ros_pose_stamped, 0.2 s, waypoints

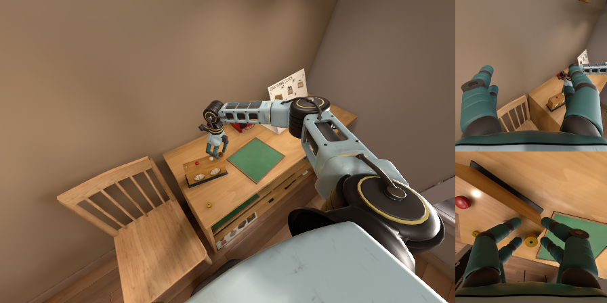R 542 -266 132, 0 0 -100, 41 -91 0, 29, tips 18 -23 131, 19 23 131, -19 24 131, -19 -24 131. L 436 197 561, 79 -60 -14, -61 -79 -1, 112, tips 19 66 131, 19 -66 131, -19 -66 131, -19 66 131. Base. Head -33 48. Camera 119 -43 674, 55 -37 -75, -55 -83 0
right_pose: {position: {x: 0.5415, y: -0.2660, z: 0.1318}, orientation: {x: 0.978, y: 0.210, z: 0.001, w: 0.000}}
right_gripper: {position: 0.0294}
right_thumb: {thumb_x: 0.0185, thumb_y: -0.0227, thumb_z: 0.1311}
right_index: {index_x: 0.0186, index_y: 0.0229, index_z: 0.1310}
right_middle: {middle_x: -0.0186, middle_y: 0.0236, middle_z: 0.1308}
right_ring: {ring_x: -0.0186, ring_y: -0.0236, ring_z: 0.1307}
left_pose: {position: {x: 0.4357, y: 0.1971, z: 0.5613}, orientation: {x: 0.715, y: -0.245, z: 0.621, w: 0.208}}
left_gripper: {position: 0.1117}
left_thumb: {thumb_x: 0.0186, thumb_y: 0.0661, thumb_z: 0.1310}
left_index: {index_x: 0.0186, index_y: -0.0662, index_z: 0.1310}
left_middle: {middle_x: -0.0186, middle_y: -0.0662, middle_z: 0.1310}
left_ring: {ring_x: -0.0186, ring_y: 0.0662, ring_z: 0.1310}
base: {forward: 0.0000, left: 0.0000, turn_left: 0.000}
head: {pan: -0.584, tilt: 0.845}

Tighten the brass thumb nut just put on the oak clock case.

right_pose: {position: {x: 0.5414, y: -0.2660, z: 0.1311}, orientation: {x: 0.978, y: 0.210, z: 0.000, w: 0.000}}
right_gripper: {position: 0.0101}
right_thumb: {thumb_x: 0.0185, thumb_y: -0.0117, thumb_z: 0.1311}
right_index: {index_x: 0.0186, index_y: 0.0119, index_z: 0.1310}
right_middle: {middle_x: -0.0186, middle_y: 0.0126, middle_z: 0.1308}
right_ring: {ring_x: -0.0186, ring_y: -0.0126, ring_z: 0.1307}
left_pose: {position: {x: 0.4355, y: 0.1970, z: 0.5614}, orientation: {x: 0.715, y: -0.245, z: 0.621, w: 0.208}}
base: {forward: 0.0000, left: -0.0001, turn_left: 0.000}
